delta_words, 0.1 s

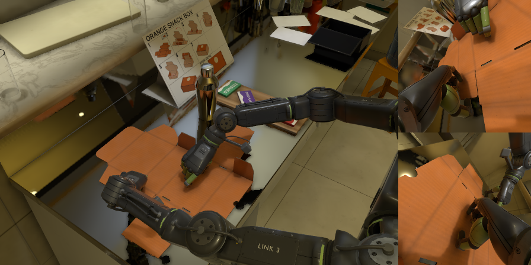R -22 911 782, -21 97 14, -60 -1 -80, 29, tips 16 17 107, 16 77 107, 6 44 74, -10 40 66, -22 39 60. L -199 910 705, -17 98 12, -27 7 -96, 29, tips 16 -16 107, 16 -77 108, 6 -44 74, -10 -40 66, -22 -39 59. Base. Camera 911, -1 67 74, 100 1 0

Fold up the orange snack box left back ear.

R right 2 down 21 tipaway 0 open 3t499497501i500501501m500501501r500500500l500500500 L right 3 down 3 away 4 ccw 1 open 1t500500500i500500500m500500500r500500500l500500500
